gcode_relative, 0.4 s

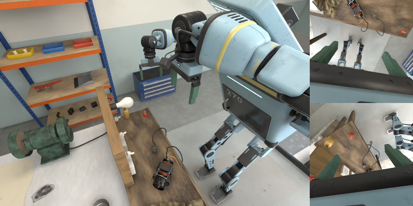R 378 -457 274, 6 21 -98, -96 27 0, 110. L 430 -38 458, 0 0 -100, 0 -100 0, 110. Camera 689 320 780, -29 -70 -66, -91 41 -3

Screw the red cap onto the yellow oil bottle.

T1 G91 G1 X27.2 Y7.6 Z-59.1 A-1.0 B6.3 C-24.5 S110.0
